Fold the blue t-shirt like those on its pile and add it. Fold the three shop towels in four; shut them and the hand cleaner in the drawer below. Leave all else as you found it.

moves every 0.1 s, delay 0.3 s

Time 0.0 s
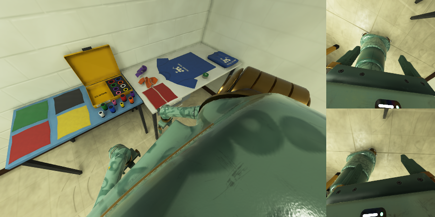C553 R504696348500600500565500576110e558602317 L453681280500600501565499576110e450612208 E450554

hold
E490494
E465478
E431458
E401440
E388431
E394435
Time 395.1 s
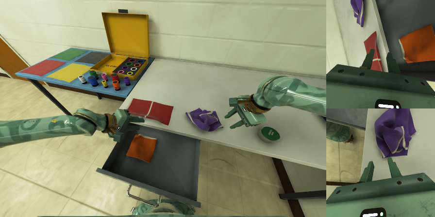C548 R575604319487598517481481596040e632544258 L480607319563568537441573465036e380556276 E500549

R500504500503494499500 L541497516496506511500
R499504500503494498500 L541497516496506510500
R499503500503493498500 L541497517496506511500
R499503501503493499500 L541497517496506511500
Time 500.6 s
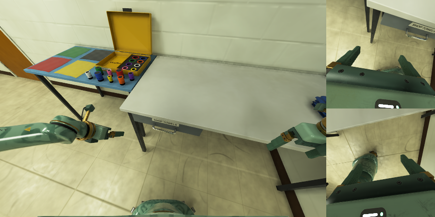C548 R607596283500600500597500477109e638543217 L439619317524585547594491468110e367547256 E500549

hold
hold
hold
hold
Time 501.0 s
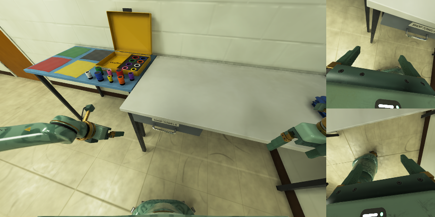C548 R607596283500600500597500477109e638543217 L439619317524585547594491468110e367547256 E500549

done
